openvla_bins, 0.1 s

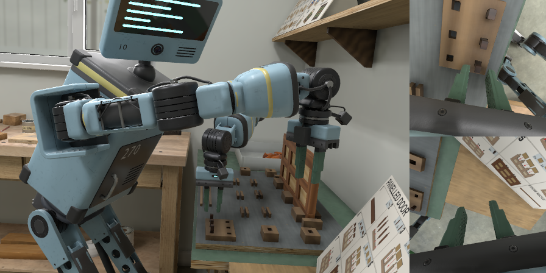R 234 88 859, -6 98 18, 57 18 -80, 35. L 23 217 1157, -6 98 18, -100 -6 -1, 26. Base. Camera 504, 6 -98 -18

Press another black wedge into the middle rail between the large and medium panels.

128 128 128 128 128 128 82 128 128 128 128 128 128 59 128 128 128
